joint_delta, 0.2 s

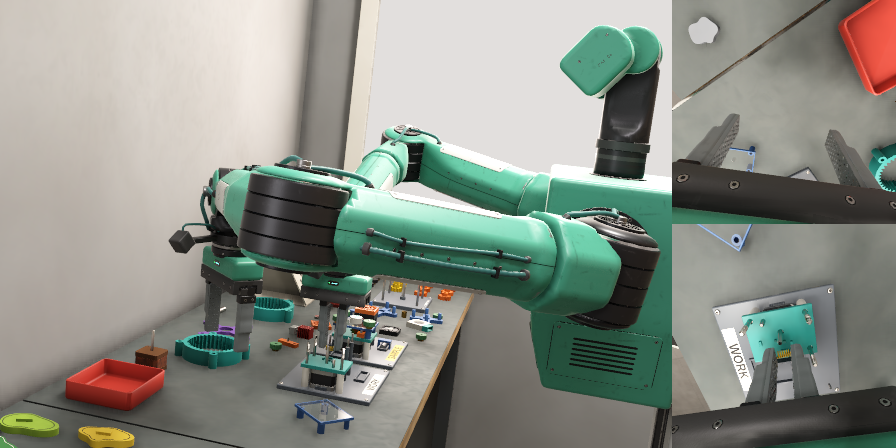R joints 102 24 -107 115 -85 75 -1, 468 -45 79, 0 -1 -100, 100 -1 0, 15. L joints 99 39 -99 103 96 -85 -69, 578 163 128, 0 0 -100, 74 -67 0, 90. Torso joints 559. Base. Camera 156 1282 493, 23 -96 -15, -96 -25 10

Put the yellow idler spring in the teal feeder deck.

R494500496500490495503497 B500500500
